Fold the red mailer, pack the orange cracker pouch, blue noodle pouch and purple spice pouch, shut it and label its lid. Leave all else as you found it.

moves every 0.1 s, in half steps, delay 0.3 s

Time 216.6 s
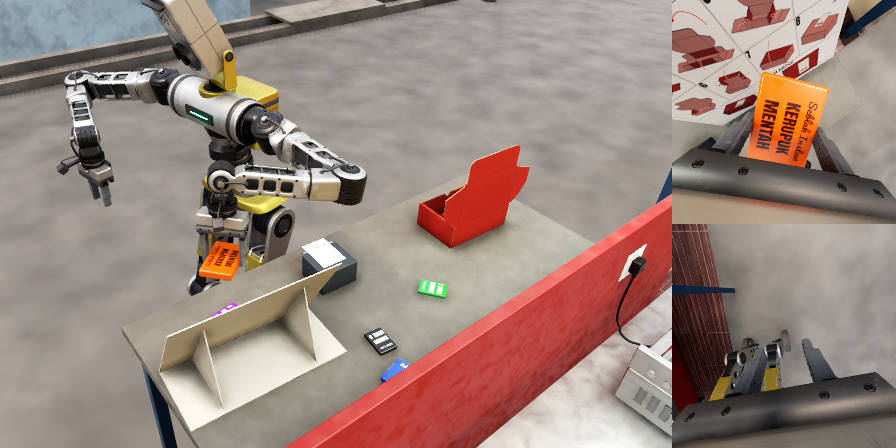C537 R331750613499600500423500564050e307687680 L440724513497599485402500518079e512680535

B429499507
B427499507
B427499507
B427500507
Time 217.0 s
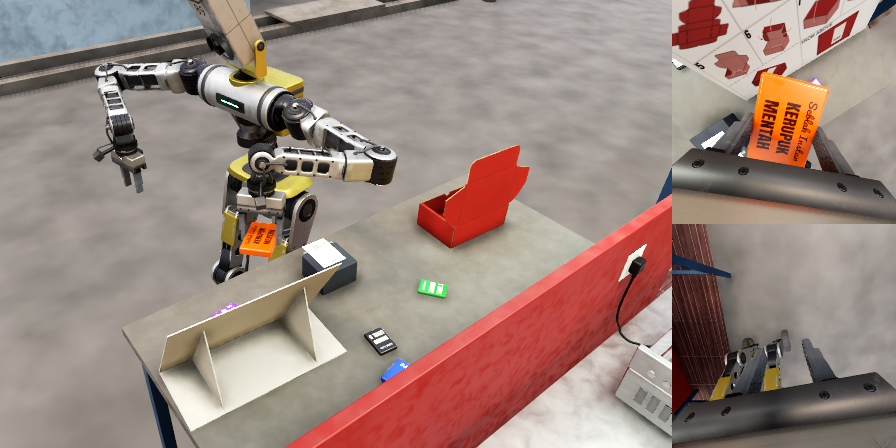C537 R350750633499600500422500563050e325687700 L461724536497599485401500516079e532680558

B427500507
B427500507
B429499507
B431499507
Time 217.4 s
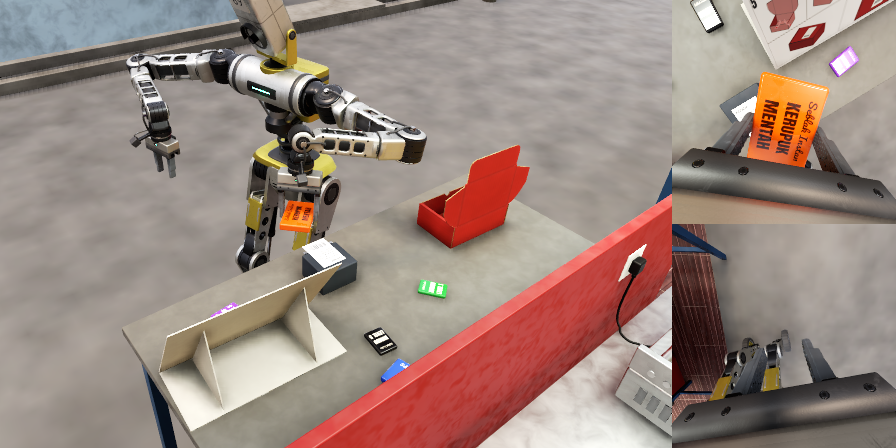C537 R371750656499600500421500561050e344687722 L483724561497599485401500514079e554680585

B433500506
L500500500 B436500506
B439500506
B443499506
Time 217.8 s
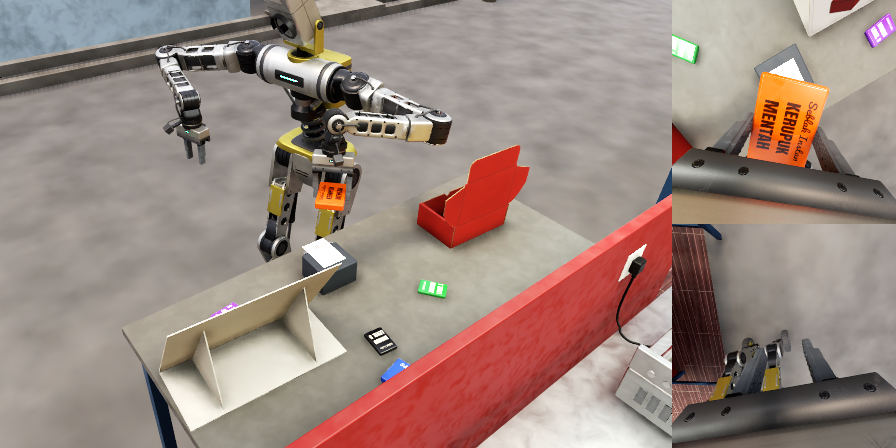C537 R390750678499600500420500560050e362687744 L505724586498599485401500512079e575680611

B447500505
B452500504
B458500504
B463500504
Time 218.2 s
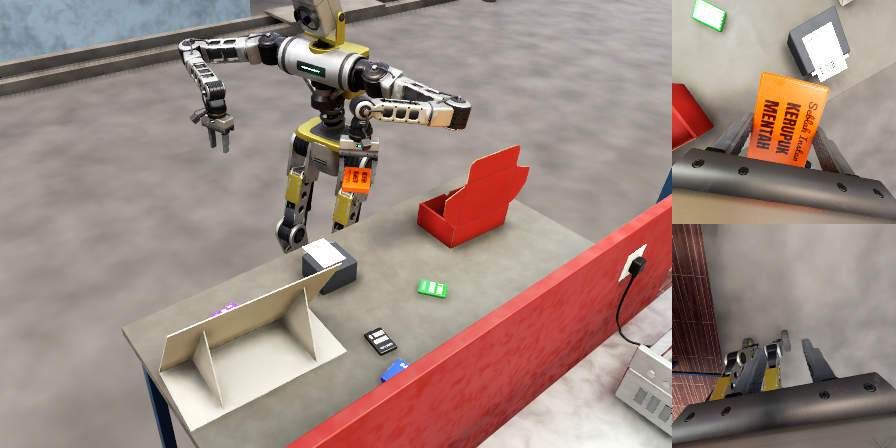C537 R407750698499600500419500558050e377687763 L523724608498599485401499510079e593680634

B468500503
B474500502
B481500502
B487500501
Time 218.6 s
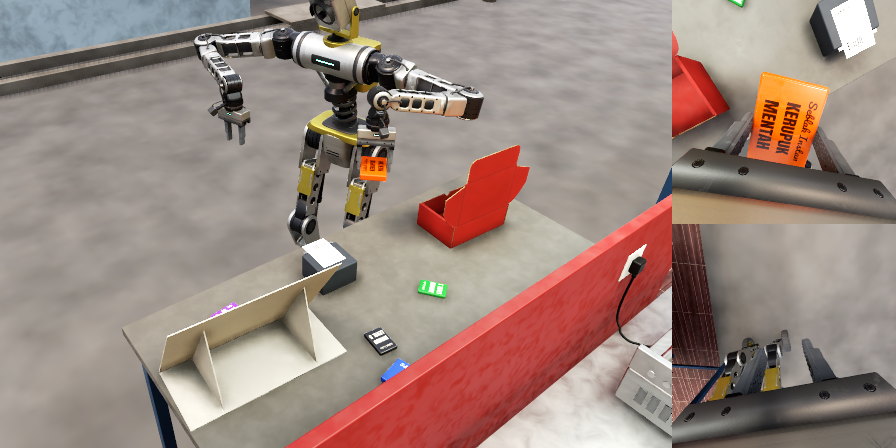C537 R418750712499600500418500557050e388687777 L535724623498599485400500509079e605680651

B493500501
hold
hold
hold
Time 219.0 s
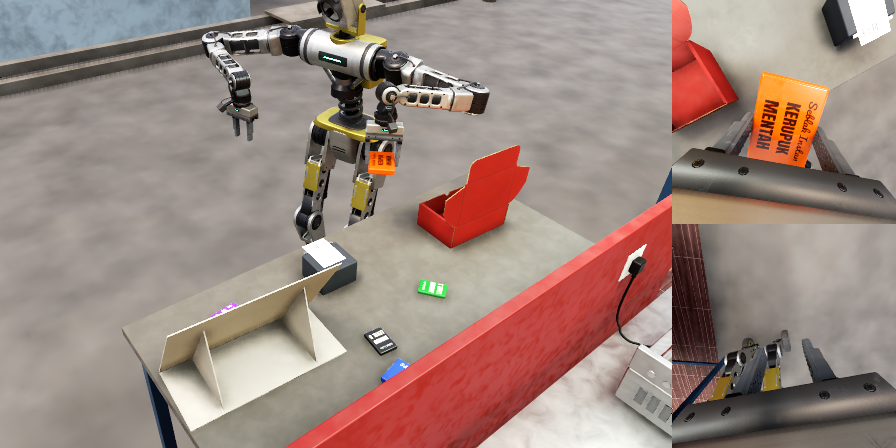C537 R424750719499600500418500557050e393687784 L541724631498599485400499508079e611680659

hold
hold
L555522502500484500500
L610544506502470501500
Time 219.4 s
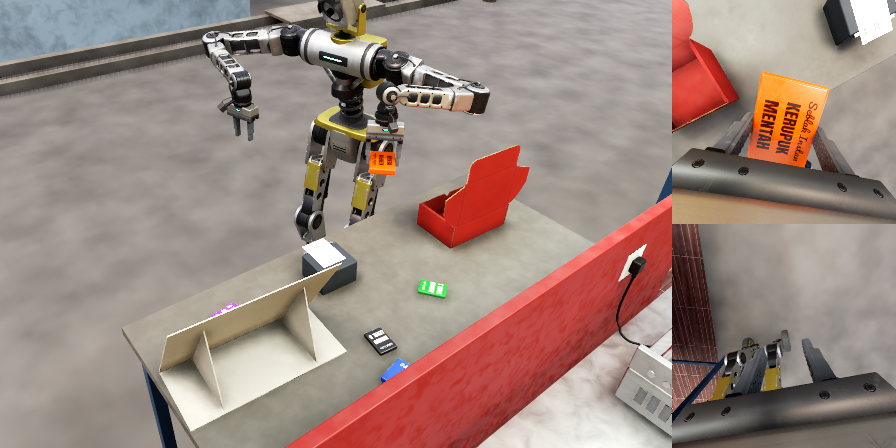C537 R424750719499600500418500557050e393687784 L542724631498599485400500508079e611680659

L636550509502464501500
L632550507503464499500
L630550508503464499500e533444592
L631550509501464498500
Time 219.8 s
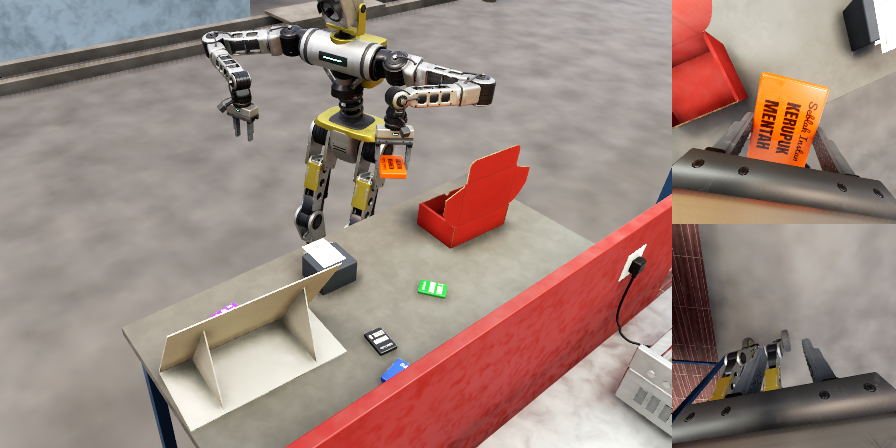C537 R424750719499600500417500557050e393687784 L553729632500599485400499497079e619674669

L632550507500462500500
L630550506502464501500
L622548506503466499500
L608550505501470498500
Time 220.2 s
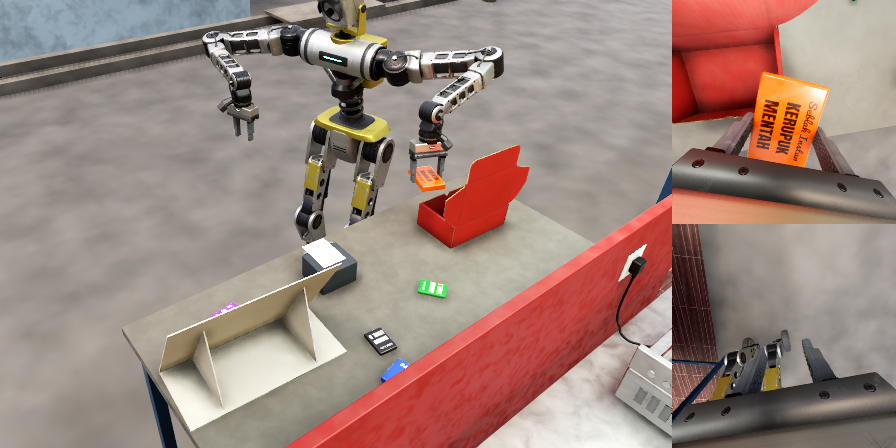C537 R424750719499600500418500557050e393687784 L582740634504599487404500471079e627661689

L570564501500480500500e502514492
L534578495e501530469
L512586490
L506586492
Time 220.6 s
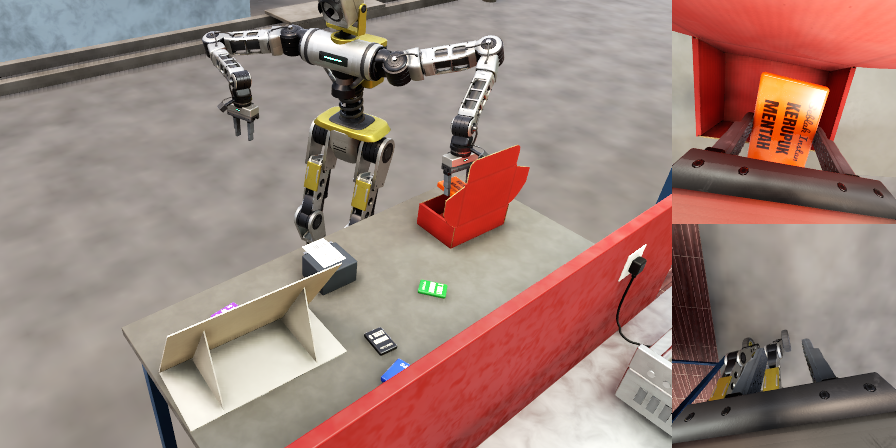C537 R424750719499600500418500557050e393687784 L608751635506599489415500447079e628657696

L503572495
L501554498
L500540500
L500532500
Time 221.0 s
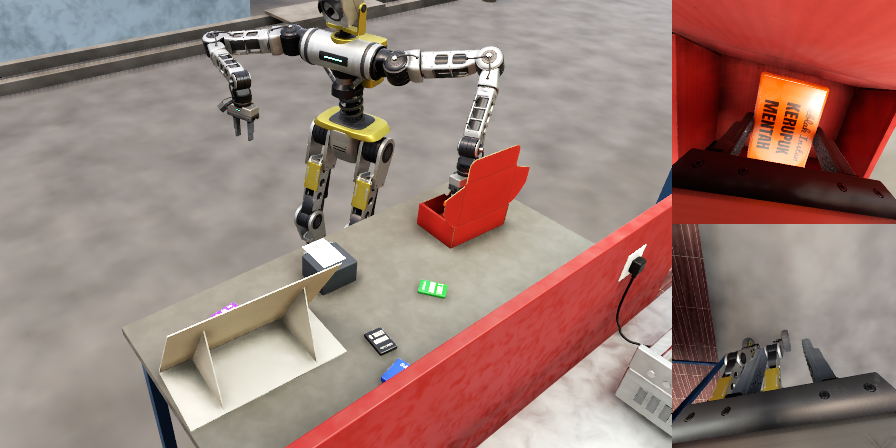C537 R424750719499600500418500557050e393687784 L613769634506599490417500444079e627663687

L500518500
L500506500
hold
hold
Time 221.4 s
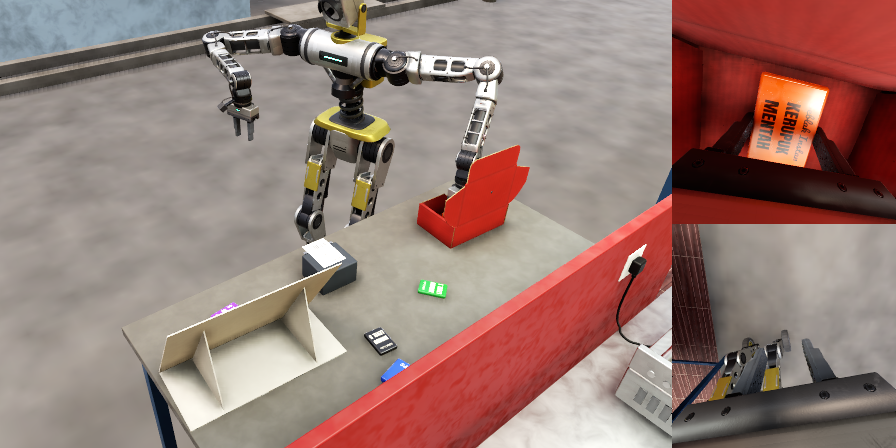C537 R424750719499600500418500557050e393687784 L613779633506599490417500444079e625668681

R481498458480486512518 L498498499500498500518
R464498418460472524535 L498494499500498500527
R457496402451466524500 L499472502502500501500
R460496409453466520500 L498444504504500502500
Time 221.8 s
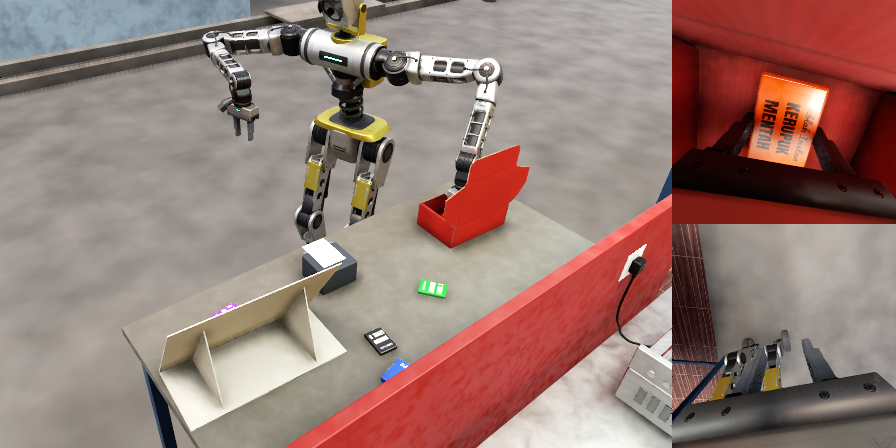C537 R424750718498600498417500556050e393687784 L613780633507599490417500444084e625668681

R474496443469478515500 L497412505505500503500e516468556
L491394509507502504500
L468402517504510502500
L439424524502520501500
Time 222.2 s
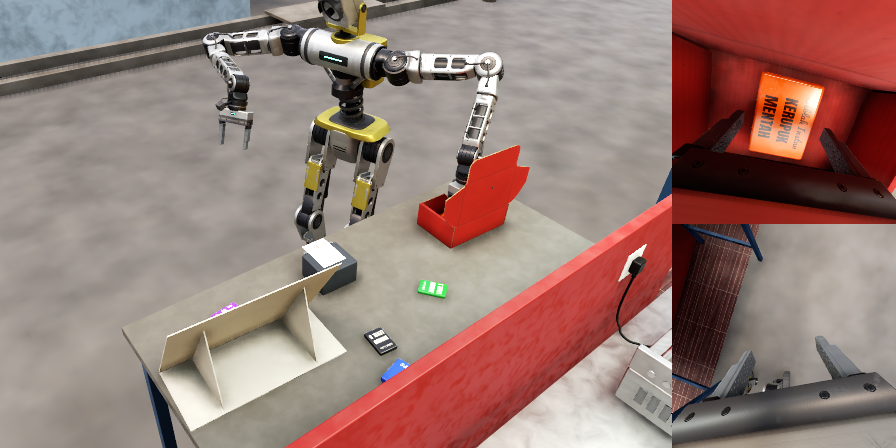C537 R415749699487593464406500535085e393688784 L613771634506599491417500444106e626665684

L405448533498532499500
L381466541495540497504
L372476545492542498500e498504487
L383478542494540499500e499516477
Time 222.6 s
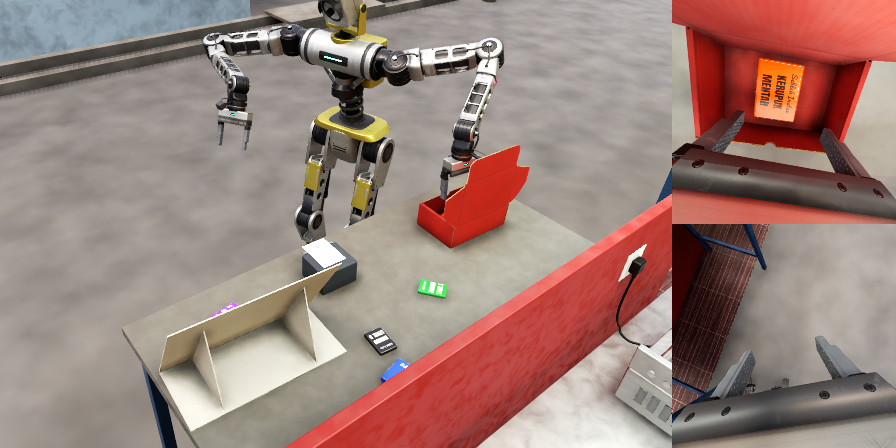C537 R415749698486591462406499533085e394689784 L606753637504600493413500450106e628658695

L428486525496526500500
L475496509
hold
hold
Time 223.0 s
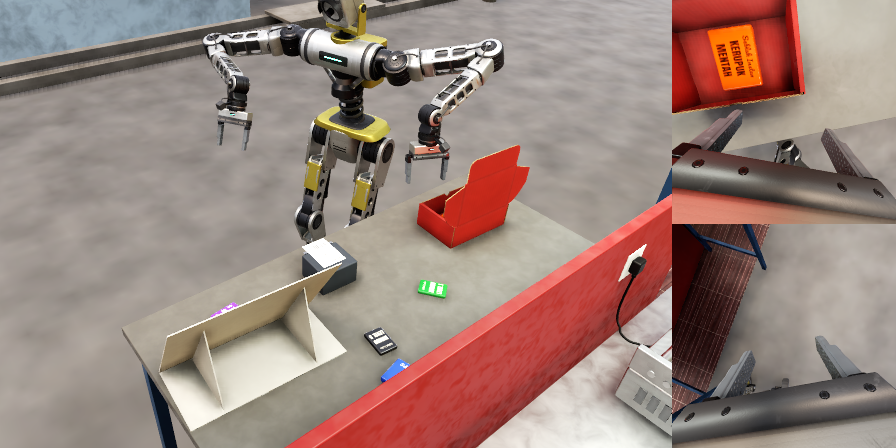C537 R415749698486591462406499533085e394689784 L580747646503599487402500478110e628658694

hold
B501500500
B505500500
B511500500
B520500501
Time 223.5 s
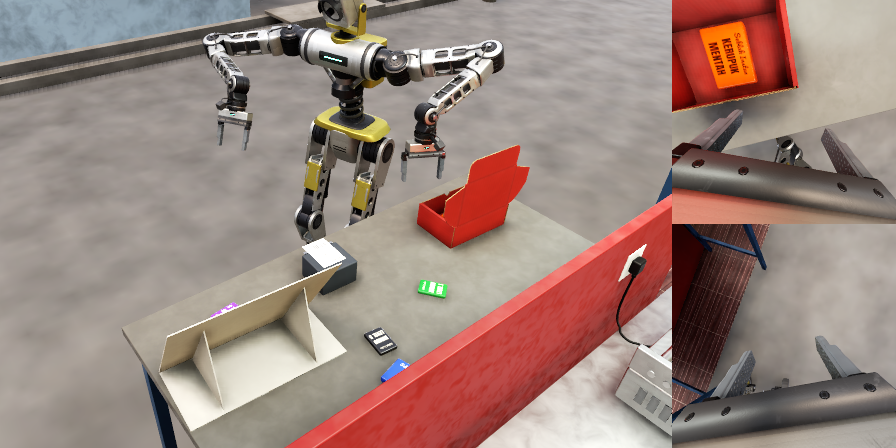C537 R415749698486591462406499533085e394689784 L577746647502599486402500482110e628659693

B528500501
B536500501
B543500501
B549500501
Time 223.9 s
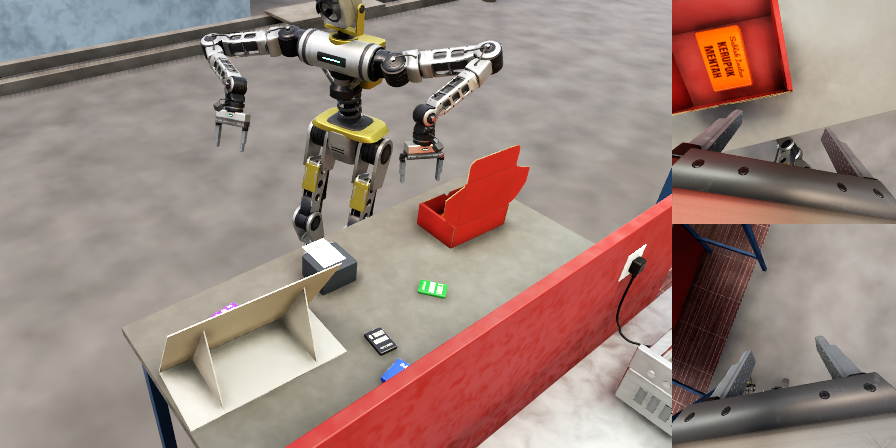C537 R413749695486591462406499533085e391689781 L575746644502599486402500482110e625659689

B554500501
B560500502
B564500502
B567500502
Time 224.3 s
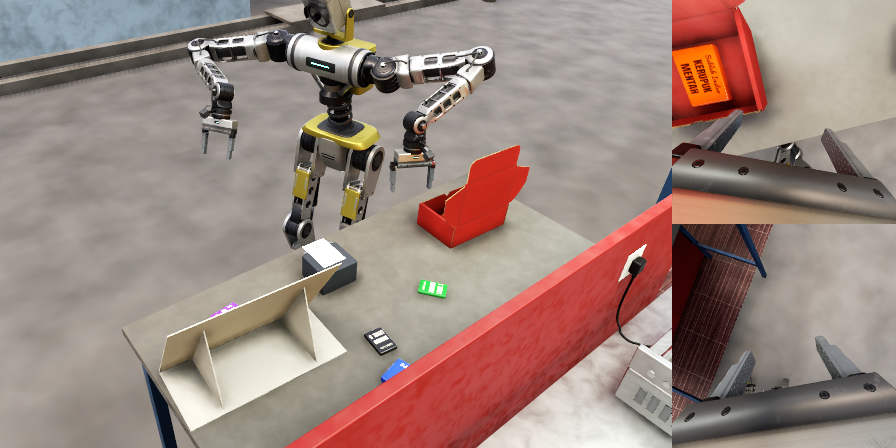C537 R402749679486591462406499533085e381689765 L565746629502599486402500482110e615659675

B569500502
B571500502
B571500502
B570501502
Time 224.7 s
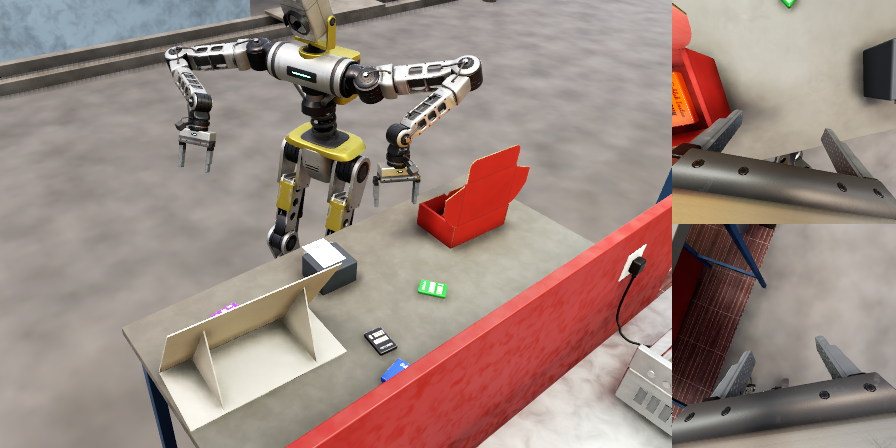C537 R387749656486591462405499533085e365689742 L550746607502599486402500481110e600659653

B569501502
B567500502
B563500502
B558500501
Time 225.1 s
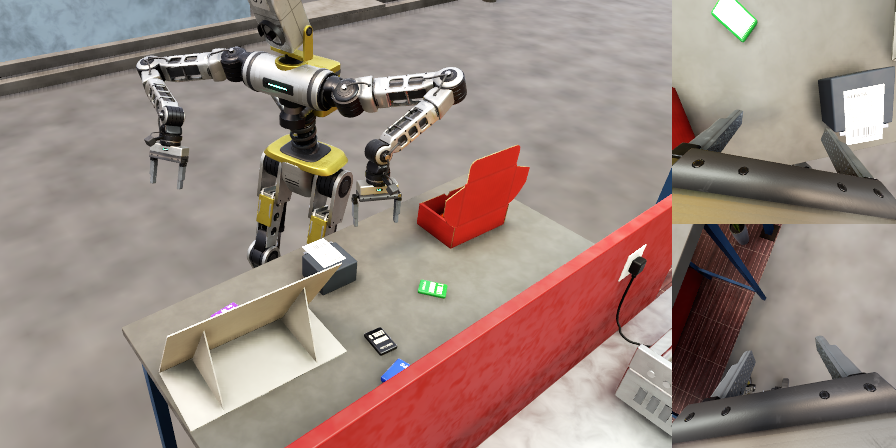C537 R370749630487591462405500532085e347689716 L533746581503599486402500480110e583659628

B553500501
B548500501
B541500502
B534500501
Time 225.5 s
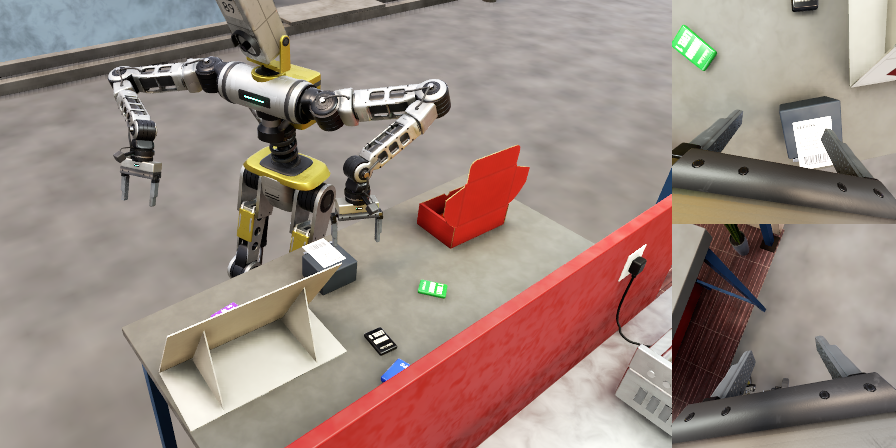C537 R355749606487592462405500531085e332689692 L518746559503599486402500480110e568659605

B526500501
B518500500
B510500500
hold
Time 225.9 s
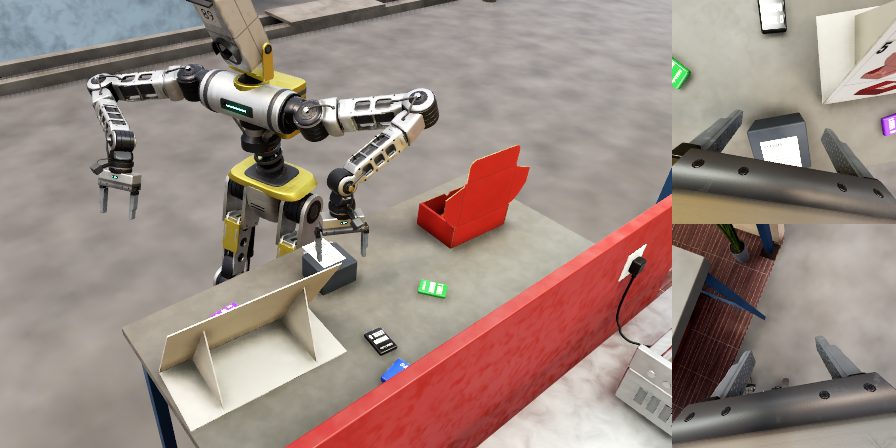C537 R346749592487592462405500531085e322689676 L509746545503599486402500480110e558659590

hold
hold
hold
hold
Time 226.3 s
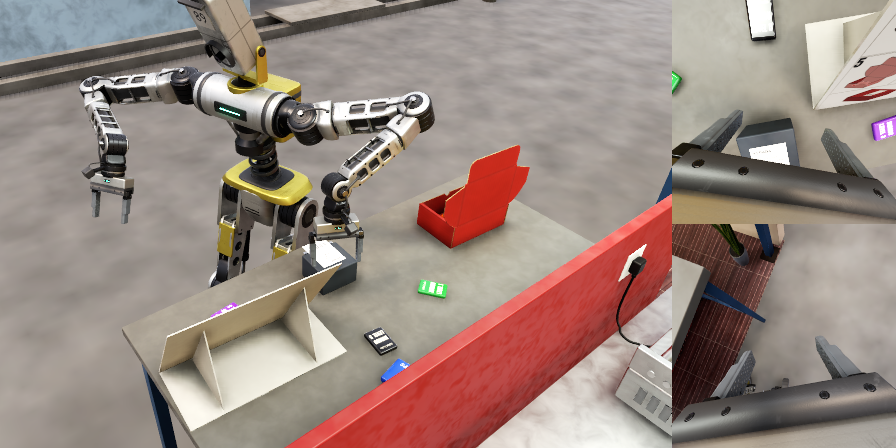C537 R342749586487592462405499531085e319689672 L506746539503599486402500480110e555659586

R546506468500484500500 L546508468498488499500
R591510435498468499500 L593516436496476500500
R613512420497462501500 L609522415494470499500
R612512421497462501508e519524388 L601522409493468496500e500520479
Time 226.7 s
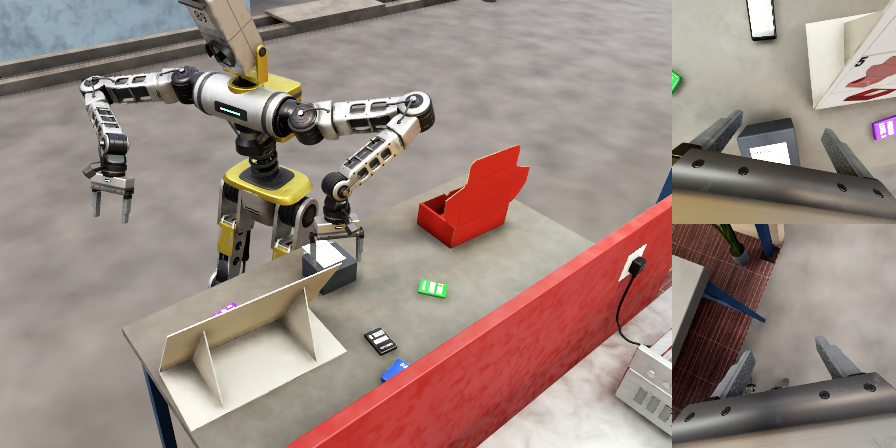C537 R342749587487591462405499531085e319689672 L506746540503599486402500480110e555659586

R610512425498462499500 L588522402493468496500
R608510424498462499506 L580522393495468497500
R609512422498462499500 L568522385495468497500
R609512422498462499505e554512399 L556520378494468494500
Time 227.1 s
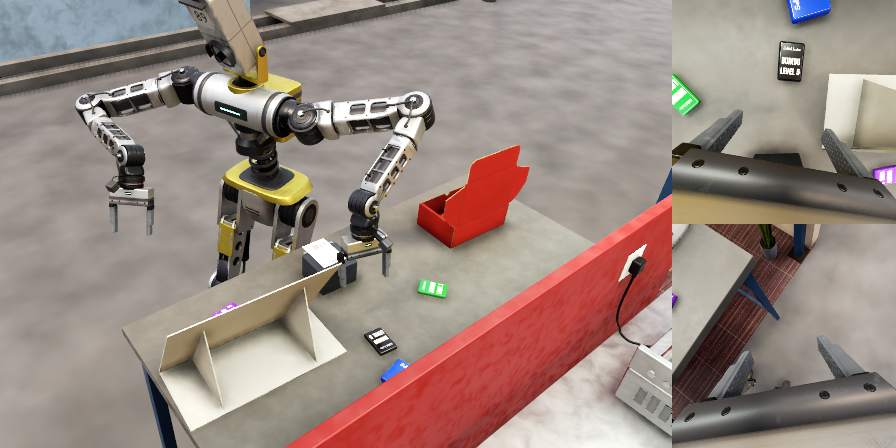C537 R361751573496591459400500509089e321695651 L524750526506598484407500463110e555660585

R610512425496462498500e560508405 L544520374494468494500
R607510426496462498505 L532520372494470494500
R602510427498462499500 L521518380494474494500
R599508428498464499500 L511516395496476495500
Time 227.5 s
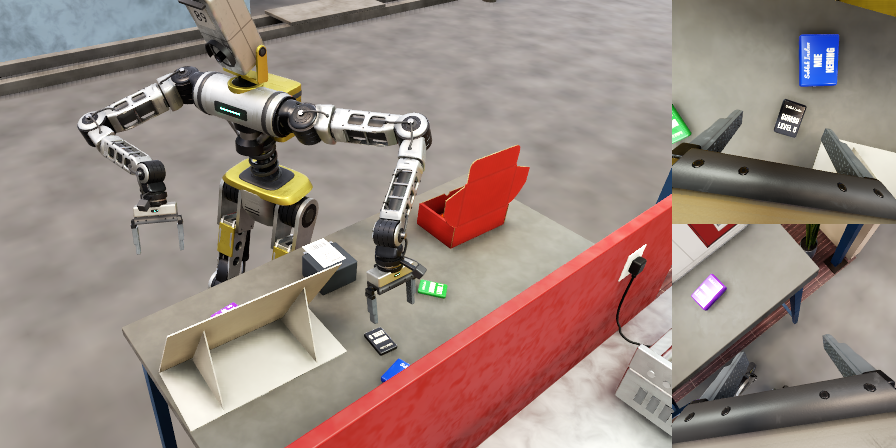C537 R388754555510591459403500477104e331699628 L542755499514597482420500439110e552669571

R600510431496466498500 L503510434496484498500
R601512429496464498500 L498504474
R597510432496466498500 L498498495
R588506436498470499500e604496453
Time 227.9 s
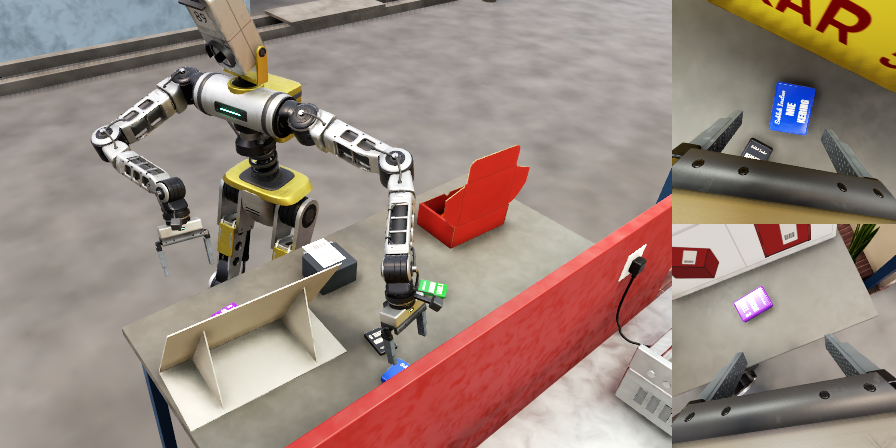C537 R411756539521590462413500451109e347701610 L548759474520596483435500424110e539684552

R557506458498480499500e571494472
R520502484498492499500
hold
hold
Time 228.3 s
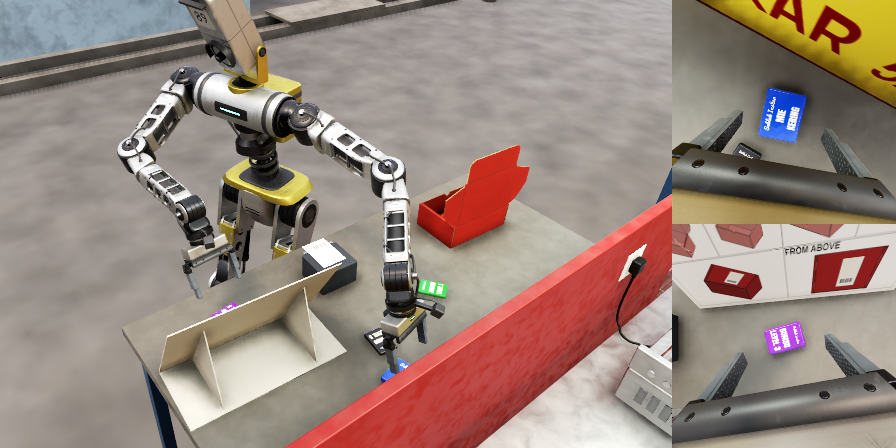C537 R432759525531589468428500431109e369702598 L548759471521596483437500423110e536686550

hold
hold
hold
L502500501
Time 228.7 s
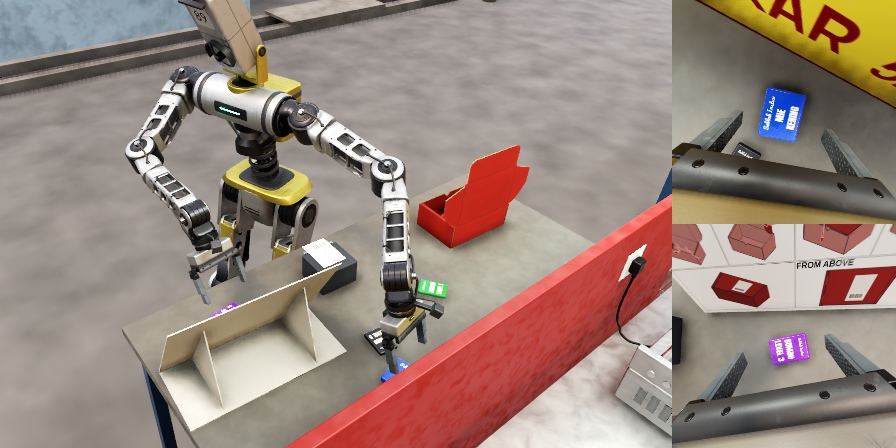C537 R435759523533589468430500428109e373701597 L548759471521596482436500423110e536686549

hold
hold
hold
R499538502500502500500 L498538499
R496572503 L496574498
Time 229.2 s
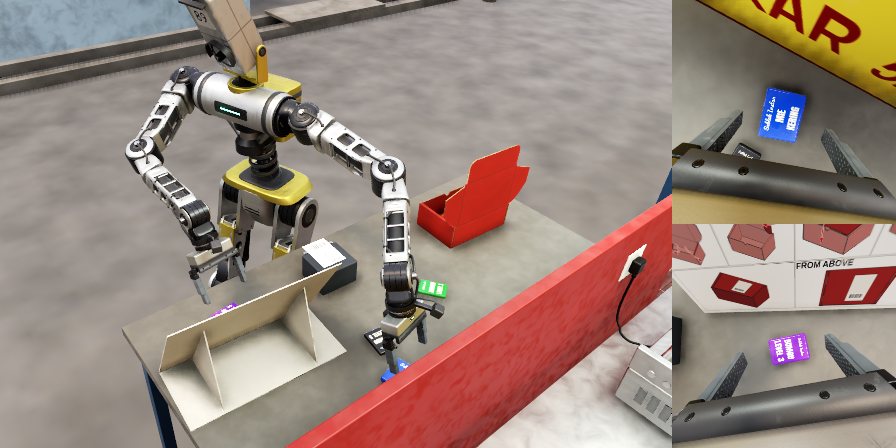C537 R435759523533589468430500428109e372701597 L548759471521596482436500423110e536686550

R497576501 L496578498
R500560500 L498560499
R499552502 L499550502
R499546502 L500544500
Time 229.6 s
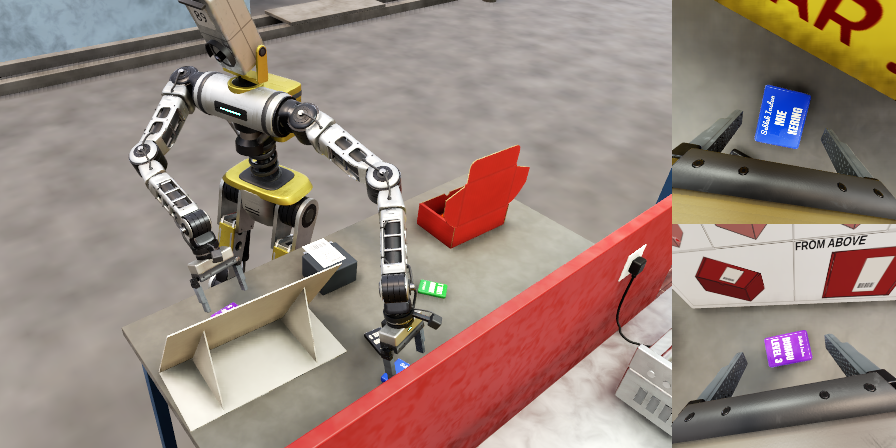C537 R434769523532589468430500429109e374705598 L547770471521596483436500423110e533690548

R500528500 L500528500
hold
hold
R500498500500502500460 L500498500501502498479
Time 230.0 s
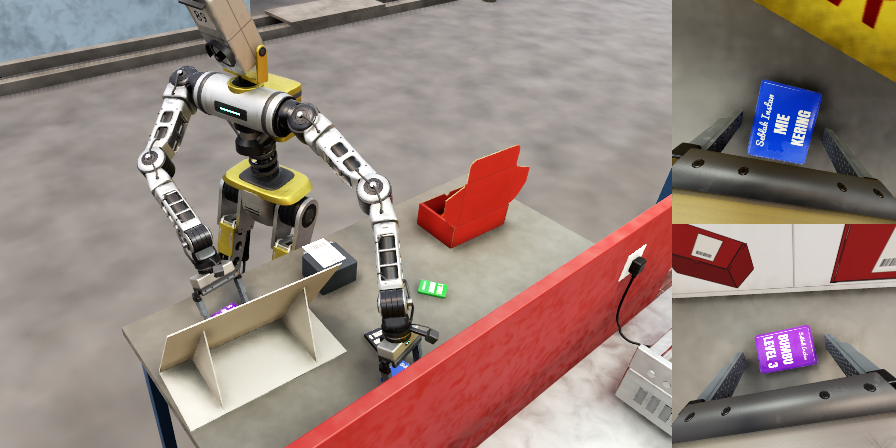C537 R434779523532589468430500429109e378711599 L547780471521596483436500423110e528696545

R498500499
R500500500500500500500 L498500499500500500500
hold
hold
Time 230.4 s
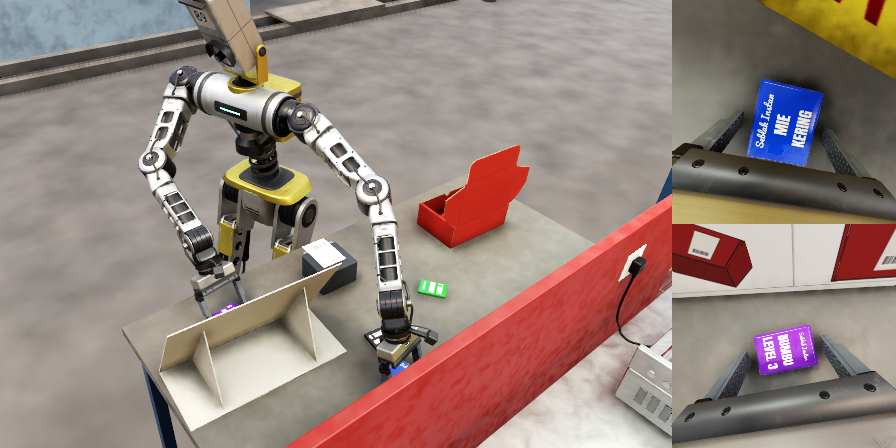C537 R434779523532589468429500429097e379711599 L547780471521596483436500423108e527697545

R500500500500500500494 L500500500500500500478
hold
hold
hold
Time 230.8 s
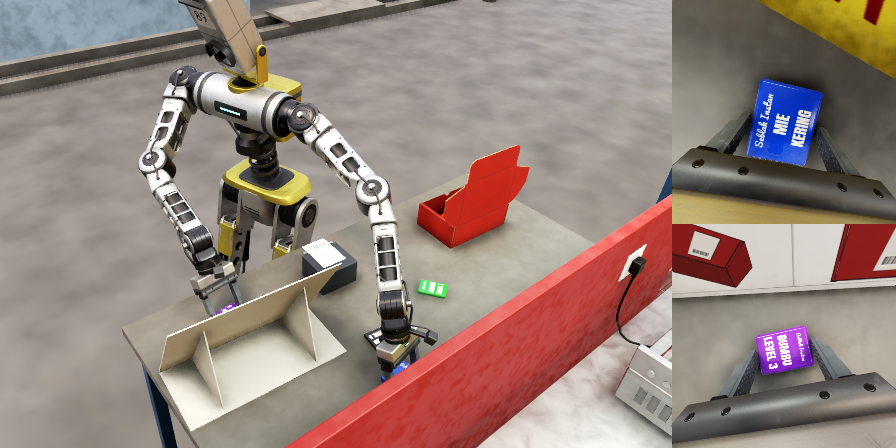C537 R434779523532589468429500429072e379711599 L547780471521596483436500423079e527697545

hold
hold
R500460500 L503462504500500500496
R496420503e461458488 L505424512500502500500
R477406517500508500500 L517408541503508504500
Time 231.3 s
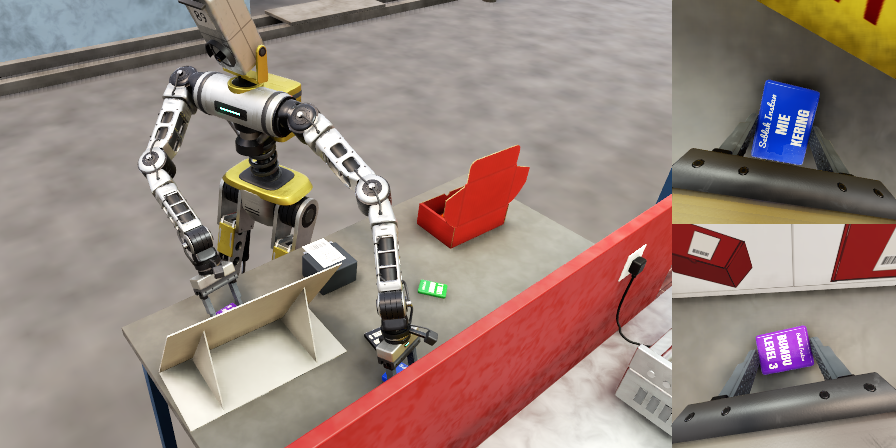C537 R434779523532589468429500429071e379711599 L547780471521596483436500423069e527697545

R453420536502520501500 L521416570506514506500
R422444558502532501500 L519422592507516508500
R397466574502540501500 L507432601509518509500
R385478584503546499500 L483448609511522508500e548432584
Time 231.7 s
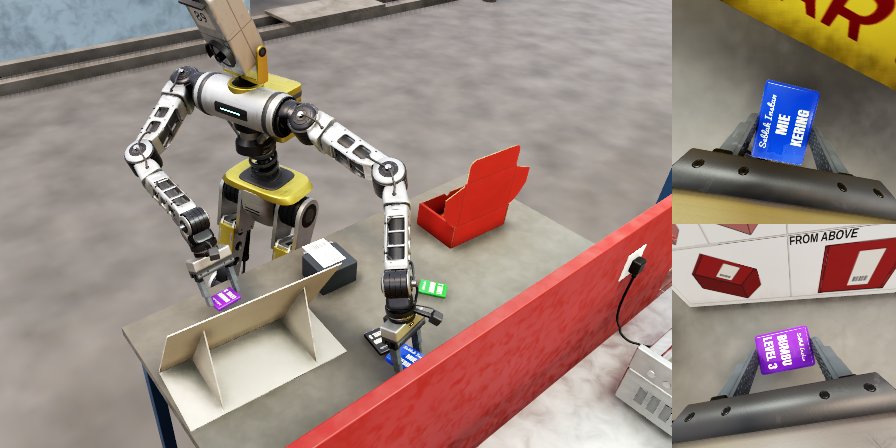C537 R431764526530589466426500433073e371705598 L550766476519597483433500426069e537688551

R384480586503548499500 L460464614514524508500
R384480586504546500500e410486584 L438478617516524508500
R383480587504546500500e421484589 L424486621516526508500
R382480586504548502500e429482596 L417488621515526510500
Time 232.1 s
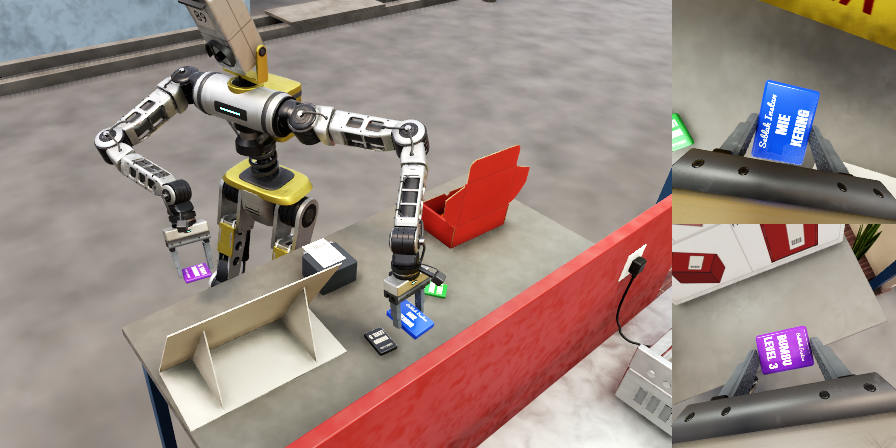C537 R409756542519589460409500458071e348701609 L548752498512598486423501437069e551670569

R382482586504548502500e438484603 L417488621517526511500
R382480586504548500500e446480610 L417488614516526508500
R384480586503548499500e456474613 L412490602514528508500
R392482580503544499500 L404490578510528507500
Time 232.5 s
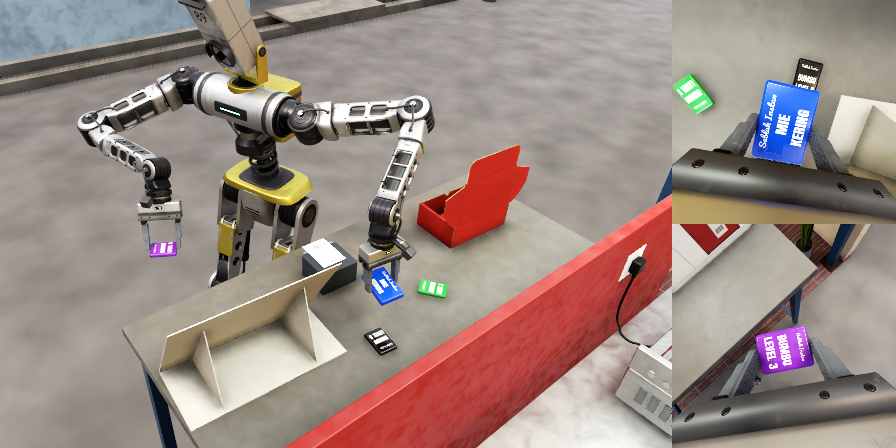C537 R387752558506590457401500487071e330698629 L535749521505600494413502450069e555660583

R403484571503538499500 L397492549504530505500
R441492543502524501500 L387494517498532504500
R479498514 L379496492495532502500
R498502499502502501500 L375496474490532502500
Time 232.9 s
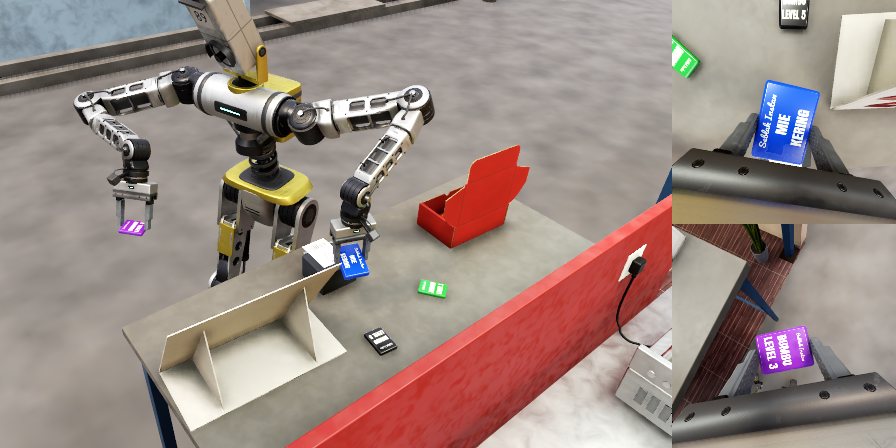C537 R360747578491591460403501524071e320693653 L513746543499600503404500471069e555656590

L373496466488534501500
L373494466487534500500
R500500500 L371494465486534501500
L371494465487534502500e406584405
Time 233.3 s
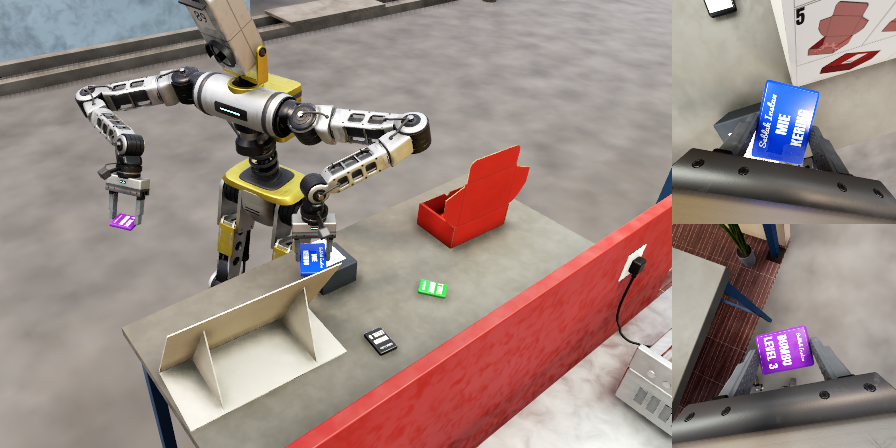C537 R355746581487591461405500532071e319691660 L487745541499600498400499496069e552666572

L380494470488530501500e398566419
L424496482491520500500
L473500495
hold
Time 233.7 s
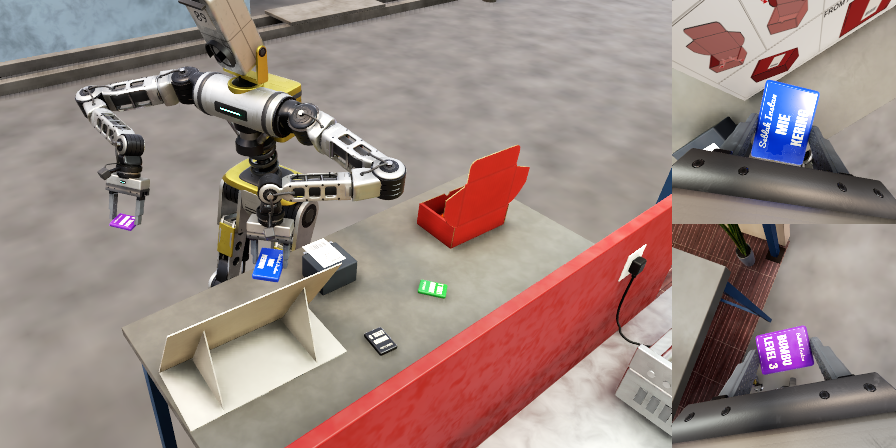C537 R355746581487591461405500532071e319691660 L459744533497599489402499521069e536686549

hold
hold
hold
B498500500
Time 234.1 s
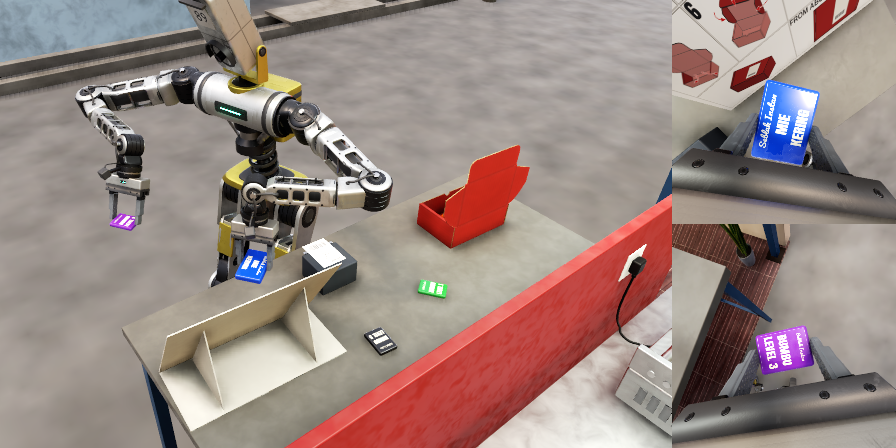C537 R355746581487591461405500532071e319691660 L453744532496599486404500527069e527691543

B494500501
B489500502
B482500504
B476500505
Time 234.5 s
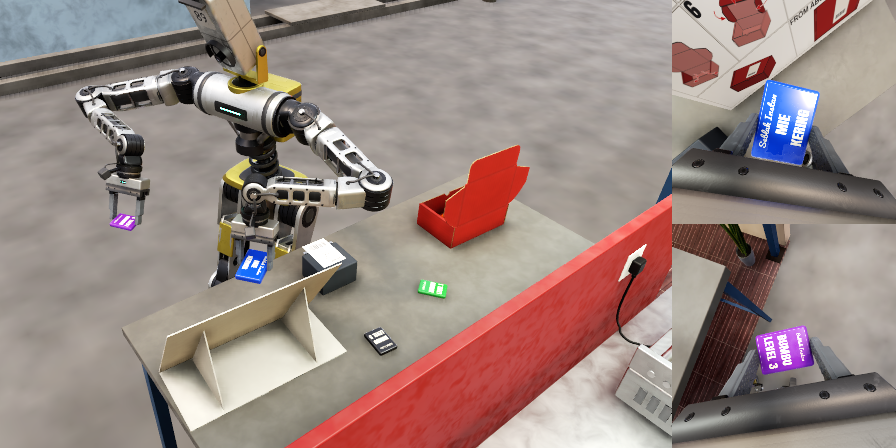C537 R355746581487591461405500532071e319691660 L453744532496599486404500527069e527691543

B470500506
B465500506
B460500507
B455499509
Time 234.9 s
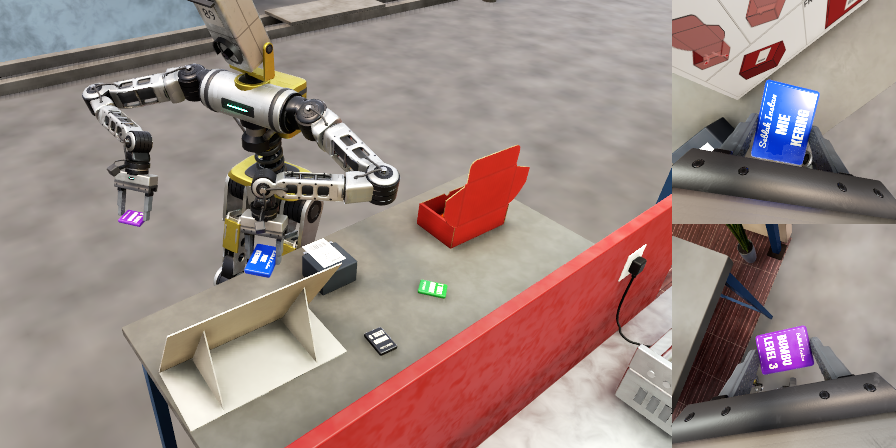C537 R361746587488591461405500530071e323691665 L459744539497599486403500525069e532691550

B450499510
L499498502 B446499510
B442500511
B438500512
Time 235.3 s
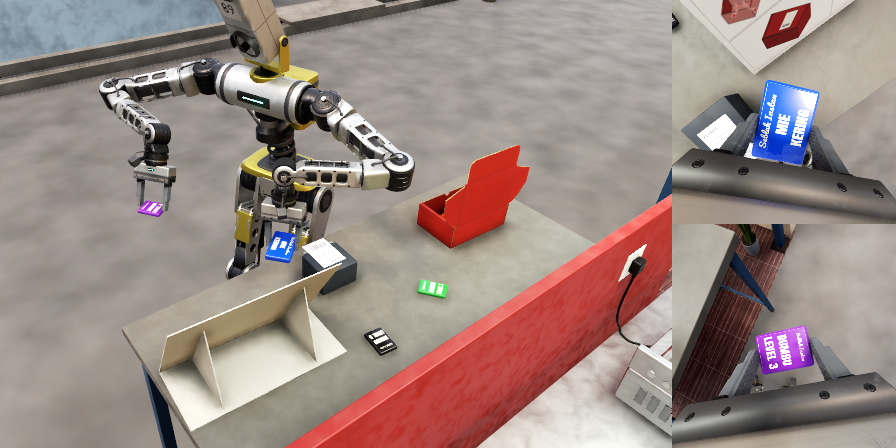C537 R372746601489591461404500528071e332691676 L472744555497599486403500523069e543691566

B435499513
B433499513
B430499513
B428499513
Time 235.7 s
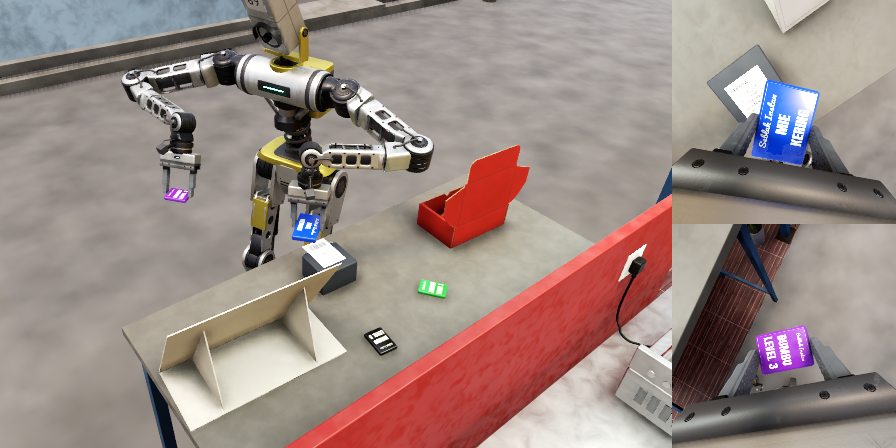C537 R385746617490591461403500525071e344691694 L486744574497599486402500520069e559691591

B427499514
B427499514
B426499514
B426499514
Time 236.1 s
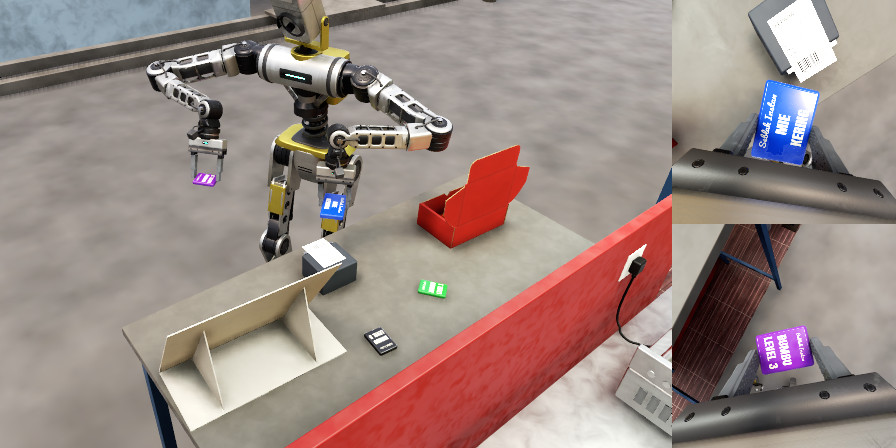C537 R405746644492591460402500521071e358691715 L507744605498599486401500516069e577691621

B427499514
B429499514
B431499514
B432499513
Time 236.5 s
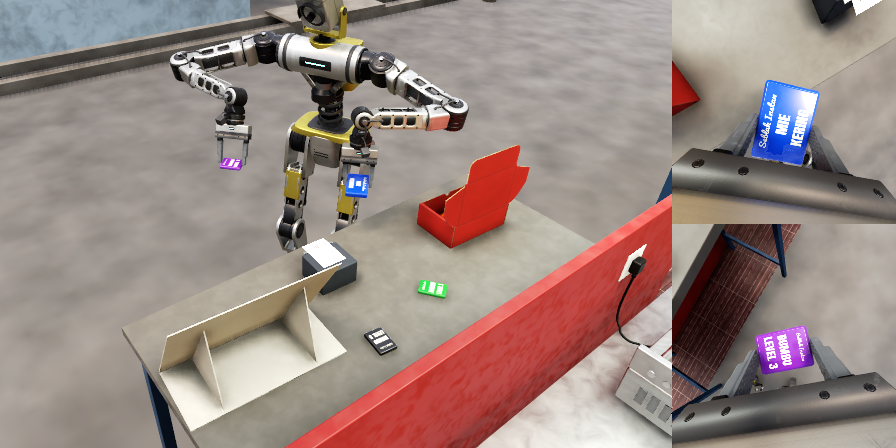C537 R422746669493591460401500517071e372691739 L526744635498599486401500512069e595691654

B435500512
B438500512
B442499511
B446499511
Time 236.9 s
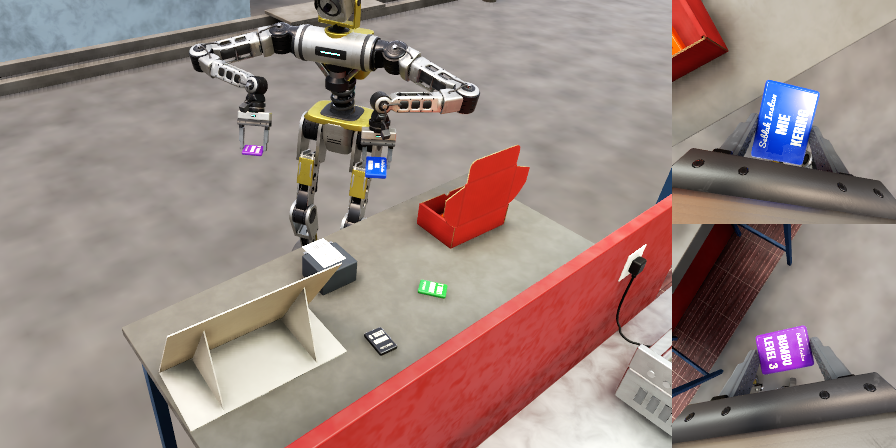C537 R437746694495591460401500513071e385691761 L542744664499599486400500507069e611691686

B450500510
B455500509
B460500507
B465499506
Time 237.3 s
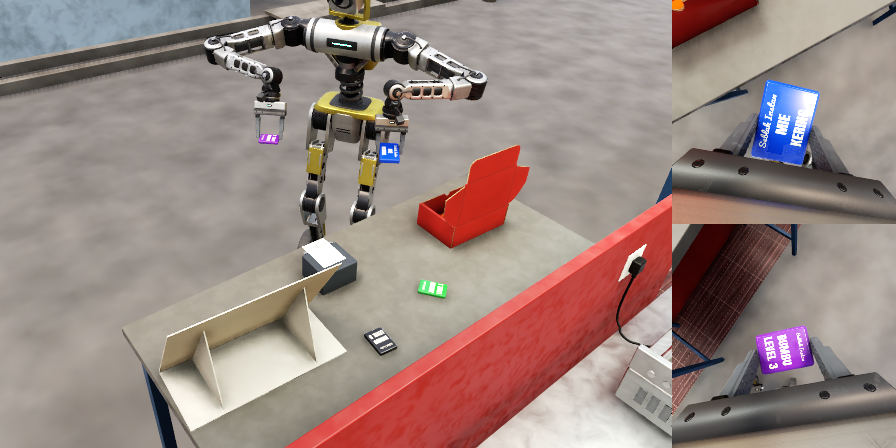C537 R449746714496591459400500509071e395691781 L555744688499599486400500504069e623691713

B471500506
B477500505
B482500503
B488500502
